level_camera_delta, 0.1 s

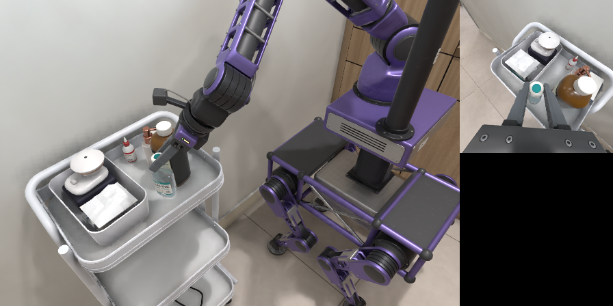R -179 482 497, -66 75 8, 13 1 99, 29. Camera 1404, -3 69 73, 100 5 0

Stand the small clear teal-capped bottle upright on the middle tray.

R501493500501500501472
